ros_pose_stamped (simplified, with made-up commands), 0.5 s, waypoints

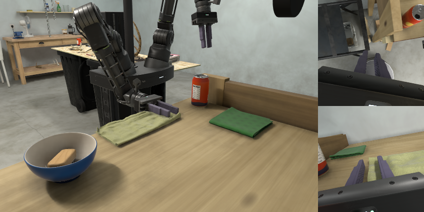R 587 -317 14, 100 1 -2, 1 -100 5, 36. L 481 45 213, 24 -9 -97, -38 -93 0, 20. Camera 1108 -916 339, -65 67 -36, 72 70 0
right_pose: {position: {x: 0.5869, y: -0.3168, z: 0.0143}, orientation: {x: 0.714, y: 0.023, z: 0.700, w: 0.016}}
right_gripper: {position: 0.0357}
left_pose: {position: {x: 0.4809, y: 0.0451, z: 0.2129}, orientation: {x: 0.973, y: -0.190, z: 0.129, w: 0.024}}
left_gripper: {position: 0.0196}

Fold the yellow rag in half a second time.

right_pose: {position: {x: 0.5858, y: -0.3207, z: 0.0111}, orientation: {x: 0.714, y: 0.022, z: 0.699, w: 0.015}}
right_gripper: {position: 0.0237}
left_pose: {position: {x: 0.4811, y: 0.0453, z: 0.2130}, orientation: {x: 0.973, y: -0.190, z: 0.129, w: 0.024}}
